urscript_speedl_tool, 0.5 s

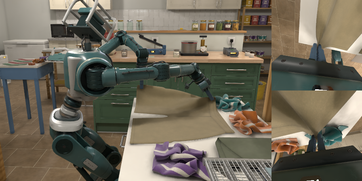R 445 450 1388, 57 82 -5, 8 1 100, 8. L 37 410 1494, -1 100 0, -5 0 -100, 3. Base. Camera 1312, 0 28 96, 100 0 0

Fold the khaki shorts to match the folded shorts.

speedl(in_tool([-0.030, -0.025, -0.028, 0.04, 0.00, 0.07]), a=5) # right
rq_move(245) # right
speedl(in_tool([0.008, 0.075, -0.087, 0.00, 0.00, 0.00]), a=5) # left
rq_move(255) # left
set_base([0.000, 0.000, 0.000])
